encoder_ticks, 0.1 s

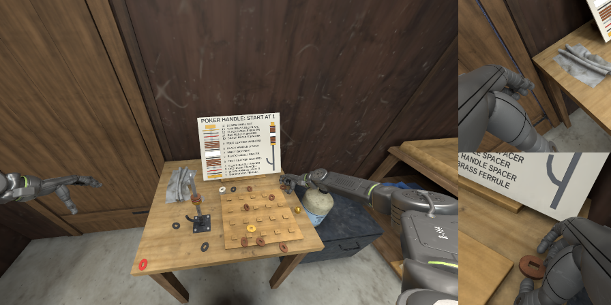R joints 59 61 -93 64 142 -24 -32, 565 -384 -1, 1 44 -90, 100 3 2, 23, tips 14 15 90, 14 64 91, 5 37 62, -9 34 56, -18 33 50. L joints 110 78 -120 93 117 -44 -6, 521 370 202, -9 -33 -94, -97 26 0, 81, tips 13 10 103, 18 -89 104, 3 -90 105, -11 -90 102, -24 -88 86. Torso joints 719. Base. Camera 137 -17 621, 77 -16 -62, -21 -98 0
2724,2741,995,2781,3659,1774,1688,23,14,15,90,14,64,91,5,37,62,-9,34,56,-18,33,50,3298,2935,687,3112,3382,1551,1979,81,13,10,103,18,-89,104,3,-90,105,-11,-90,102,-24,-88,86,719,0,0,2048

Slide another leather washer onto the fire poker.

2721,2740,997,2780,3660,1775,1686,18,14,19,90,14,59,91,5,37,62,-9,34,56,-18,34,49,3298,2934,687,3111,3382,1551,1979,81,13,10,103,18,-89,104,3,-90,105,-11,-90,102,-24,-88,86,719,0,0,2048
